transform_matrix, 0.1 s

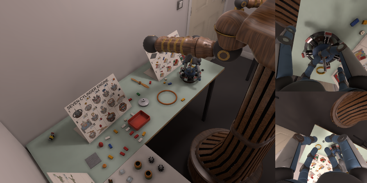R 435 -301 1116, 0 0 -100, 10 100 0, 43, tips 0 -32 179, 32 0 179, 0 31 179, -32 0 179. L 517 0 900, 1 1 -100, 16 99 1, 10, tips 0 14 163, 116 0 177, 0 -15 163, -116 0 177. Base. Camera -408 981 1965, 64 -32 -70, -52 -85 -9
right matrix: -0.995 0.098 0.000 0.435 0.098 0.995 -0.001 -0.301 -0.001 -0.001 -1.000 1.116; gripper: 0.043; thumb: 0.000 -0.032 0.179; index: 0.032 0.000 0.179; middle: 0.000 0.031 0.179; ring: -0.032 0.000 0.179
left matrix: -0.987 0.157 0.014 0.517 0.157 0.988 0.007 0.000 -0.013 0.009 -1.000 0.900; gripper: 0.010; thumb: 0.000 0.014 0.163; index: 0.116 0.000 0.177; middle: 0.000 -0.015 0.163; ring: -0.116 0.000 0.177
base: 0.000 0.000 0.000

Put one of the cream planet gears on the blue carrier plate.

right matrix: -0.995 0.098 0.001 0.435 0.098 0.995 -0.003 -0.301 -0.001 -0.003 -1.000 1.116; middle: 0.000 0.032 0.179
left matrix: -0.988 0.156 0.014 0.517 0.156 0.988 0.007 0.000 -0.013 0.009 -1.000 0.895; gripper: 0.000; thumb: 0.000 0.009 0.159; index: 0.115 0.000 0.177; middle: 0.000 -0.007 0.157
